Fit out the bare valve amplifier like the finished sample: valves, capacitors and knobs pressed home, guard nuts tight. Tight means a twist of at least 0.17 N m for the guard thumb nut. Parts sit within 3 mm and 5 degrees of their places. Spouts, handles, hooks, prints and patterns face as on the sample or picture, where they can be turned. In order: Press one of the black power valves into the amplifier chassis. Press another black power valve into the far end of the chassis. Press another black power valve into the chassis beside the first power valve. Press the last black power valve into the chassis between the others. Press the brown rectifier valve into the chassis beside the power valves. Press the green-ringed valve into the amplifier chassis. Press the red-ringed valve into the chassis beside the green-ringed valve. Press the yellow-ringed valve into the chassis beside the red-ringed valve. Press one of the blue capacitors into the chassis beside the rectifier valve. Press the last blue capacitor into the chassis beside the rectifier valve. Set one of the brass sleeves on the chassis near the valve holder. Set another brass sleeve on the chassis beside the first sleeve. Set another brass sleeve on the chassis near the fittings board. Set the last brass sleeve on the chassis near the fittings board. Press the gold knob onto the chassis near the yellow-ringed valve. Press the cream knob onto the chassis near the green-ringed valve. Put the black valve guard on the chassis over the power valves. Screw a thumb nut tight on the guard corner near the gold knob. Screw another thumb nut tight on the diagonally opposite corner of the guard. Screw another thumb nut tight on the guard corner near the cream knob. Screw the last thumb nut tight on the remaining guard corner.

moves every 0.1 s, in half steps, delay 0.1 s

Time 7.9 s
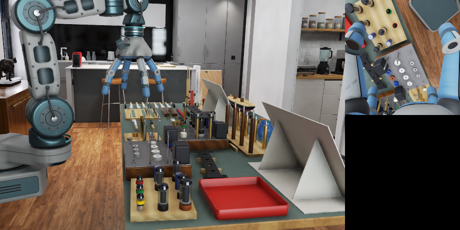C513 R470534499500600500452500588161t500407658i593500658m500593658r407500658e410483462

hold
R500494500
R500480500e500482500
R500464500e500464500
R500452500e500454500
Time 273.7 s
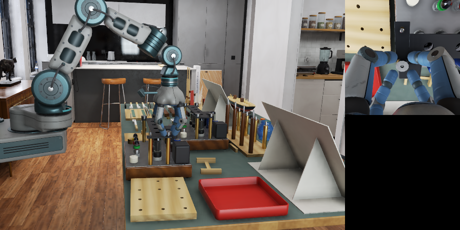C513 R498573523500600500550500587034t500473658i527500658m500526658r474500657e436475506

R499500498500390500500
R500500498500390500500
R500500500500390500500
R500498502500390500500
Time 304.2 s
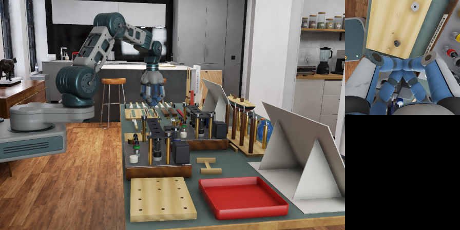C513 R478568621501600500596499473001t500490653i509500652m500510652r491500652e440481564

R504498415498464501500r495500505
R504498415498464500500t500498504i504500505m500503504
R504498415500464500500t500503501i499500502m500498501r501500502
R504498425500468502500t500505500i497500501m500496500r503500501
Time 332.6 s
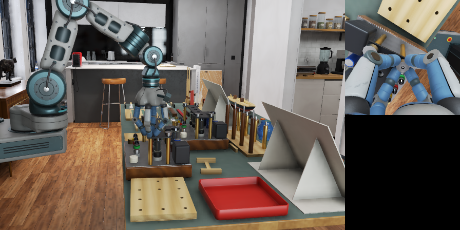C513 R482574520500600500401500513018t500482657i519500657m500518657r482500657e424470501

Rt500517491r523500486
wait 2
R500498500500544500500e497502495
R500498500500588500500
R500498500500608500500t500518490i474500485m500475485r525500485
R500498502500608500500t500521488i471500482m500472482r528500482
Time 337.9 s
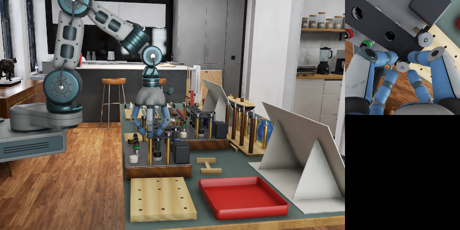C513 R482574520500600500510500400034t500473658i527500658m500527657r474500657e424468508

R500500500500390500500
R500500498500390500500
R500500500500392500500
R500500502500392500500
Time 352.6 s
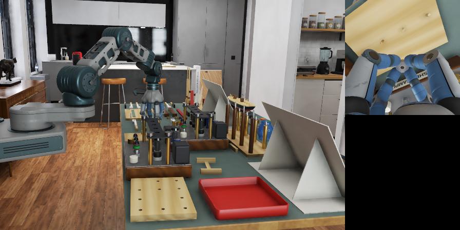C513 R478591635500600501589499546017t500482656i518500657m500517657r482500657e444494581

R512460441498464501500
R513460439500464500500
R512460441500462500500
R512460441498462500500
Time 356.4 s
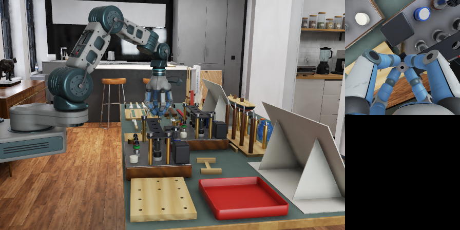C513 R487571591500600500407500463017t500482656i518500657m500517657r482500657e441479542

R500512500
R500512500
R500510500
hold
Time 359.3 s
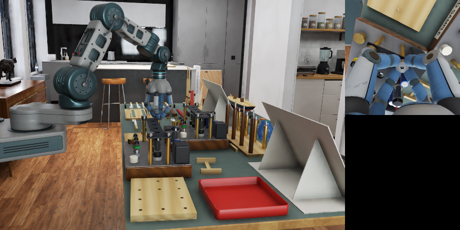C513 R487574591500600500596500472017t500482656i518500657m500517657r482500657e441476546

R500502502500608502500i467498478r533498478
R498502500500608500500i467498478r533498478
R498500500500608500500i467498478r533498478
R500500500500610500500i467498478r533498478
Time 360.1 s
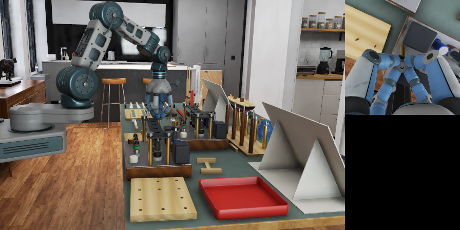C513 R487574591500600500471500404017t500482656i518500657m500517657r482500657e440475548

Ri467497478r533497478
R500500500i467497478r533497478
Ri467497478r533497478
Rt500515492i474498485m500474483r526498485
Rt500505498i491499496m500491496r509499496
Rt500499500i501500500m500501500r499500500
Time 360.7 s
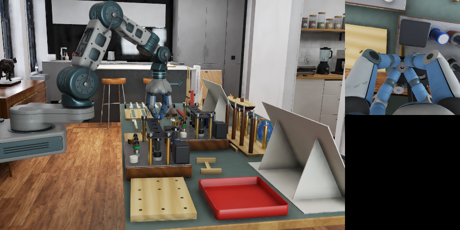C513 R487574591500600500453500412018t500481657i518500657m500518657r481500657e440474549

Rt500497500i503500500m500503500r497500500
R500502500t500495500i505500500m500505500r495500500
Rt500494500i507500500m500507500r493500500
hold
Ri503500500r497500500
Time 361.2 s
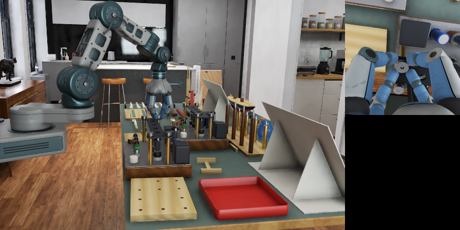C513 R487574591500600500453500412031t500475657i525500657m500524657r475500657e440474549

R500500500500494500500
R500498500500456500500t500500501
R500498500500414500500
R500498500500392500500
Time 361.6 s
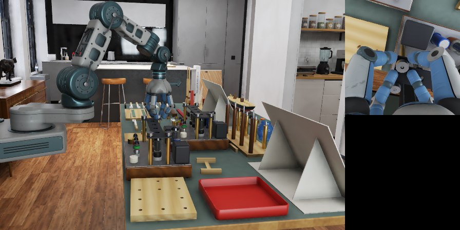C513 R487574591500600500473500404034t500473657i526500657m500526657r474500657e440474549

R500498500500390500500
R500500500500390500500
R500500500500388500500
R500500500500388500500
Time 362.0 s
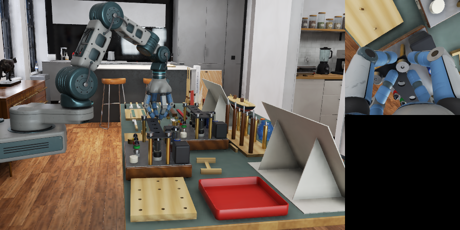C513 R487574591500600500551500414034t500473658i526500657m500526657r474500657e440475547

R500500500500390500500e505508487
R500500500500390500500
R500500498500388500500
R500500502500388500500
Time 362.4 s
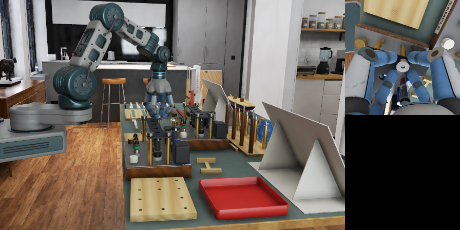C513 R487574591500600500598500478034t500473658i526500657m500526657r474500657e441476545

R500500502500390500500
R500500500500390500500
R500500500500390502500
R500500500500388500500
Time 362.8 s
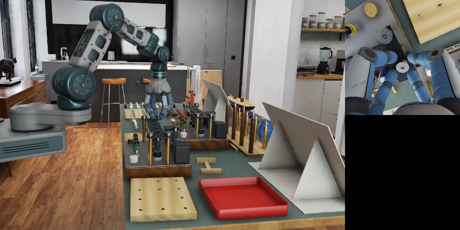C513 R486574591500600500583500556034t500473658i526500657m500526657r474500657e441477545

R500498500500388500500
R500498500500390500500
R500500500500390500500
R500500500500390500500
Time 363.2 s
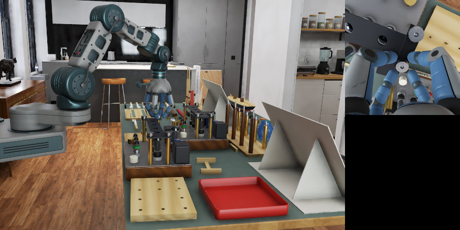C513 R487574591500600500516500599034t500473658i526500657m500526657r474500657e442478544

R500500500500388500500e503510495
R500500500500388498500
R500500500500390498500
R498500501500390500500
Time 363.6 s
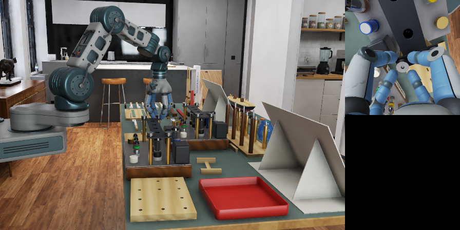C513 R487574591500600500439500579034t500473658i526500657m500526657r474500657e442479543

R500500500498390500500
R500500498500388500500
R500498500500388500500
R500500500500390500500
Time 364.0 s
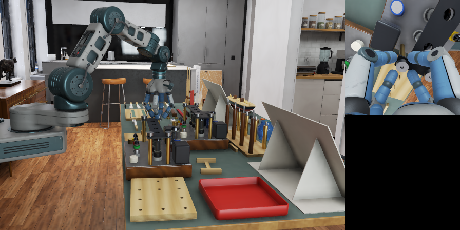C513 R487574591500600500401500510034t500473658i526500657m500526657r474500657e442479543

R500502500500398498500
R500502500500434498500
R500500500500474500500
hold
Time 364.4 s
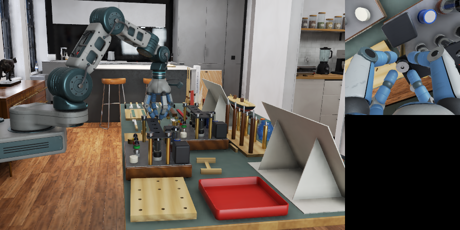C513 R487574591500600500412500453034t500473658i526500657m500526657r474500657e442480542

hold
Rt500506500i495500500m500496500r505500500
hold
Rt500506499i495500500m500496500r505500500
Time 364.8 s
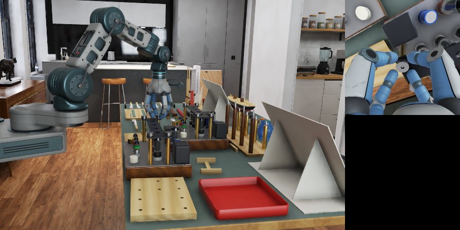C513 R487574591500600500412500452030t500476658i524500657m500525657r476500657e442480543

Rt500506500i495500500m500496500r505500500
Rt500505500i495500500m500496500r505500500
Rt500500499i499500500m500496500r505500500
Rt500505497i493500497m500495498r506500497
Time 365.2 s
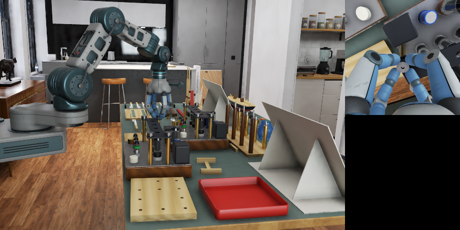C513 R487574592500600500412500452021t500481659i520500658m500521658r480500658e442480543

Rt500515492i480500489m500482490r519500489
Rt500519491i473500485m500476486r525500485
Rt500518491i475500485
hold
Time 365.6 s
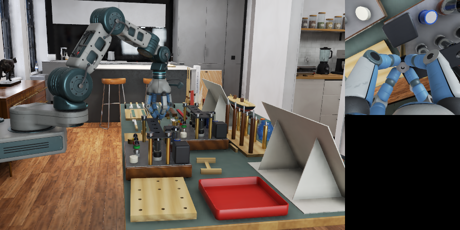C513 R487574592500600500412500452018t500482657i519500657m500519657r482500657e442480543

hold
R498498500500546500500e499504496
R498500500500590500500
R498500500500608500500t500518491i474500485m500476486r525500485
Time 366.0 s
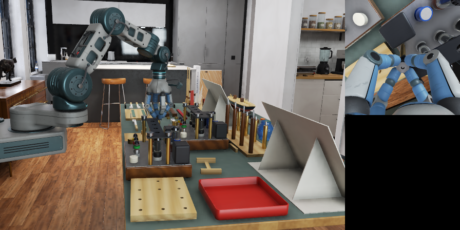C513 R487574591500600500404500473018t500482657i518500657m500519657r482500657e442480542

R498500500500612500500t500520489i471500482m500473483r528500482
R498500500500612500500t500522487i468500479m500470480r531500479
R498498500500612500500t500523487i467500478m500469479r533500478
R498498500500612502500
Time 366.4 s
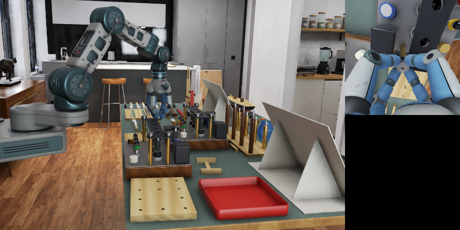C513 R487574591500600500414500551017t500483657i518500657m500518656r482500657e442479543

R498498500500610500500
R498498501500610500500
R500498502500612500500e500500500
R500498502502612500500
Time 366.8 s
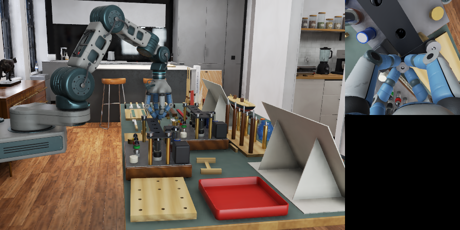C513 R487574591500600500478500598017t500483657i518500657m500518656r482500657e442478544

R500498502502610500500
R500498502500610500500
R500498502500612500500
R500498502500612500500
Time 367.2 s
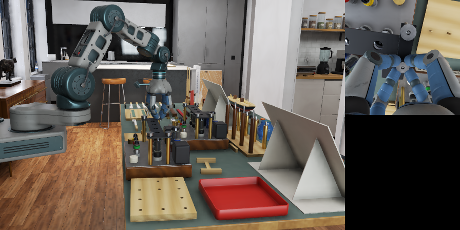C513 R487574591500600500556500583017t500483657i518500657m500518656r482500657e442478544

R500498500502610500500
R500498500502610500500
R500498500500612500500e500500500
R500498502500612500500
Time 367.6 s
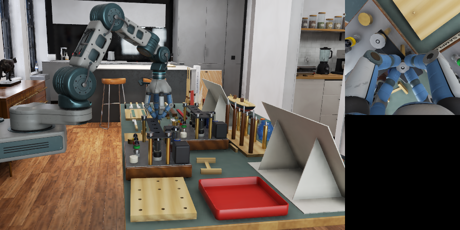C513 R487574591500600500599500517017t500483657i518500657m500518656r482500657e441476545

R500498500500612500500
R500498500500610500500
R500498500500610500500
R500498500500612500500
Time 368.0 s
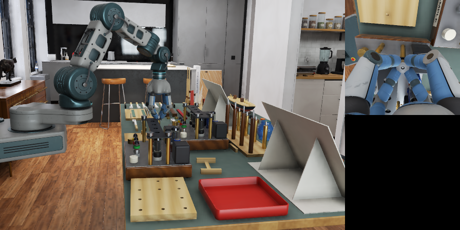C513 R487574591500600500580500440017t500483657i518500657m500518656r482500657e441476546

R500498500500612500500
R500498500500612500500
R500498500500610500500e498498501
R500498500500610500500
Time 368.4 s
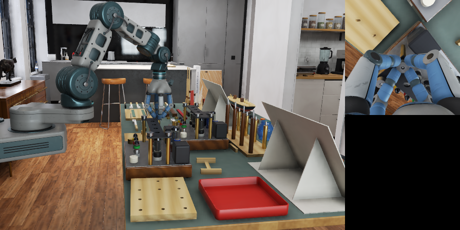C513 R487574592500600500510500401017t500483657i518500657m500518656r482500657e440475548

R500498500500604500500
R500498500498566500500
R498498500498526500500
Rt500520489i470499480m500472482r530499480
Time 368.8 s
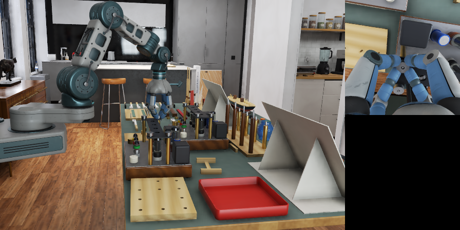C513 R487574592500600500453500412017t500483657i518500657m500518656r482500657e440474549

Rt500516492i476499486m500478487r524499486
Rt500512494i481499490m500483491r518499490
Rt500504498i493500497m500494497r506500497
Rt500499500i501500500m500501500r499500500
Rt500497500i503500500m500503500r497500500
Rt500496500i504500500m500505500r496500500
Rt500493499i506500499m500507500r493500499
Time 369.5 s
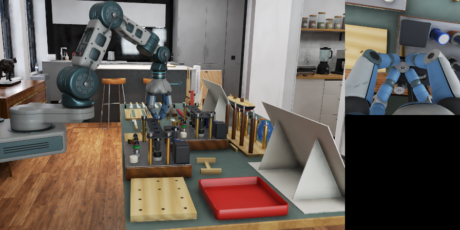C513 R487574592500600500452500412022t500480658i521500658m500521657r480500657e440474549

Rt500494500m500504501r495500500
Rt500497500i503500500
R502500500500492500500
R502500500500454500500
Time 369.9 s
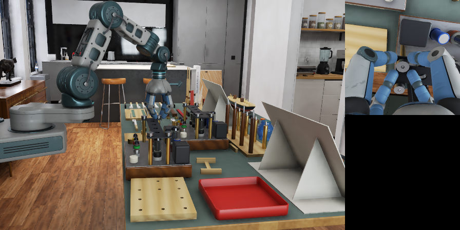C513 R486574591500600500452500412034t500473657i526500657m500526657r475500657e440474549

R500498500500414500500
R500498500500394500500
R500498500500390500500
R500500500500388500500
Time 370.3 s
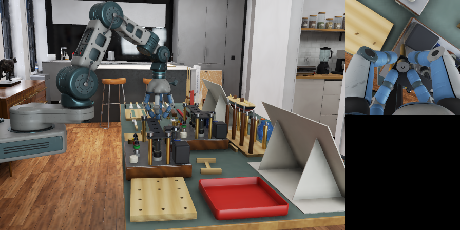C513 R487574592500600500502500400034t500474657i527500657m500526658r474500657e440475548

R500500500500388500500e505508487
R500500500500388500500
R499500498500390500500
R500500500500390500500
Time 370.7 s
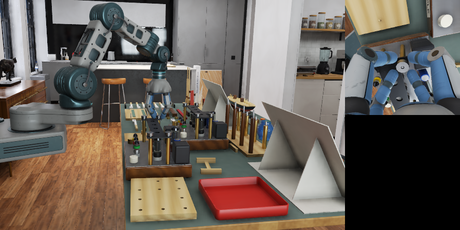C513 R487574591500600500575499434034t500474657i527500657m500526658r474500657e441476546

R500500500500388502500
R500500500500388502500
R500500500500390500500
R500500500500390500500
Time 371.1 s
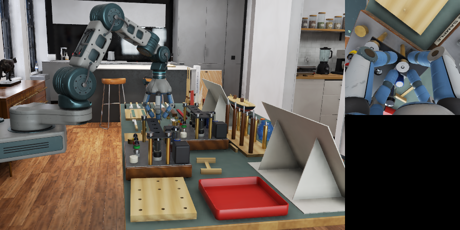C513 R487574591500600500600500509034t500474657i527500657m500526658r474500657e441477545

R500500500500390500500
R500500500500388500500
R500500500500388500500
R500500500500390500500e502508492
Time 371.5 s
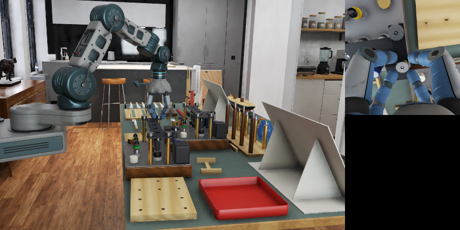C513 R487574591500600500562500578034t500474657i527500657m500526658r474500657e441477545

R500500500500390500500
R500500498500388500500
R500500502500388500500
R500500502500390500500
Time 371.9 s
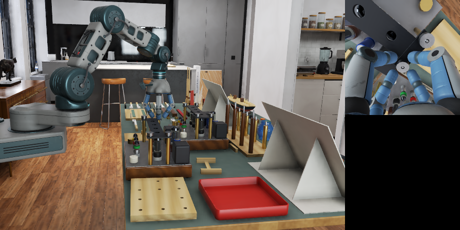C513 R487574591500600500485500599034t500474657i527500657m500526658r474500657e442479543

R500498500500390498500
R500500498500388498500
R500500500500388500500
R500500500500390500500
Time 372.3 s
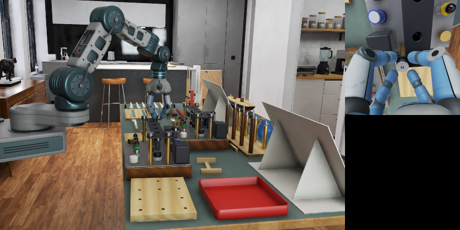C513 R487574591500600500418500557034t500474657i527500657m500526658r474500657e442479543

R500500500500390500500e501508494
R500500500500388500500
R500502500500396500500
R500502500500434498500
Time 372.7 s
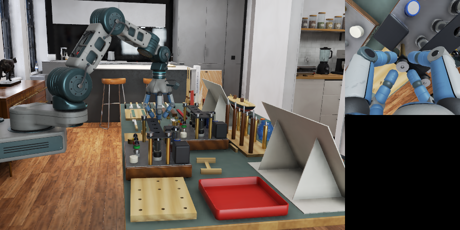C513 R487574591500600500402500479034t500474657i527500657m500526658r474500657e442480542

hold
hold
hold
hold
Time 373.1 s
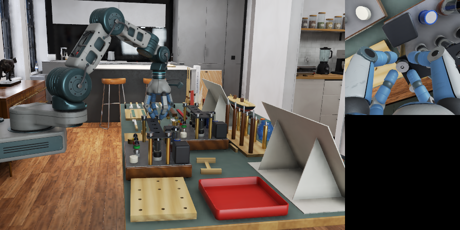C513 R487574591500600500412500452034t500474657i527500657m500526658r474500657e442480542

hold
Rt500504500i495500500m500495500r504500500
hold
Rt500504500i495500500m500494500r504500500
Rt500504500i495500500m500494500r504500500
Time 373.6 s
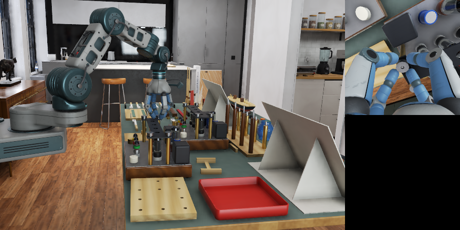C513 R487574591500600500412500452026t500477657i523500657m500522658r477500657e442480542

Rt500504500i495500500m500494500r504500500
Rt500502500i498500500m500500499r501500500
Rt500508496i487500493m500486492r512500494
Rt500516491i475500485m500473484r525500486
Rt500522487i466500477m500464476r533500478
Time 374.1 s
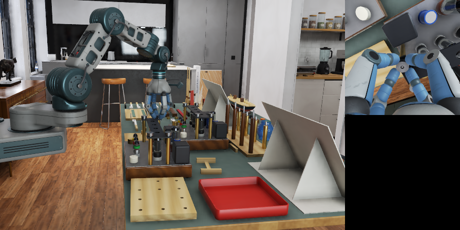C513 R487574591500600500412500452021t500480657i520500658m500520658r480500657e442480542

Ri468500478m500466477
Rt500520488
hold
Ri469500479
hold
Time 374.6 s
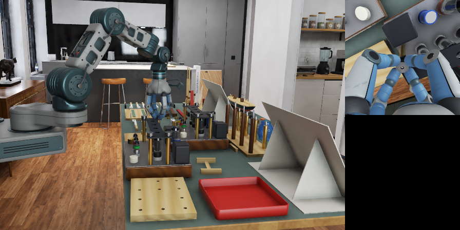C513 R487574591500600500412500452018t500482656i518500656m500518657r482500656e442480542

hold
R500498500500544500500
R500498500500590500500
R500498502500610500500
R500498500500610500500
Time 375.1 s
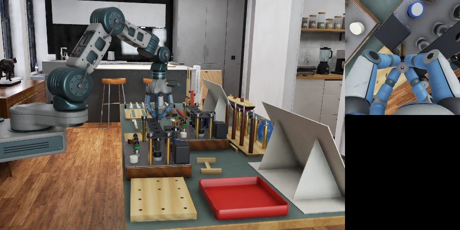C513 R487574591500600500400500492018t500482656i518500656m500518657r482500656e442480542

R500498500500610500500e500500500
R500498500500612500500
R500498500500612500500
R500498500500610500500
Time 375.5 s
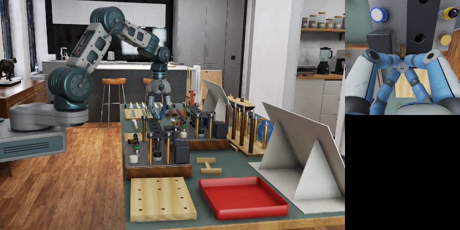C513 R487574591500600500426500567018t500482656i518500656m500518657r482500656e442480543

R500498500500610500500
R500498500500612500500
R500498500500612500500
R500498500500610500500e500500500
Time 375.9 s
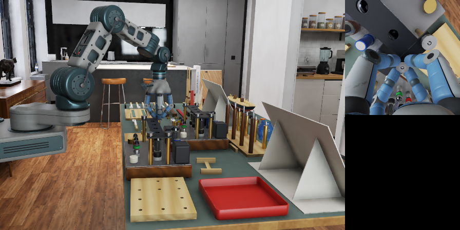C513 R487574591500600500498500600018t500482656i518500656m500518657r482500656e442478544

R500498500500610500500
R500498500500612500500
R500498500500612500500
R500498500500610500500
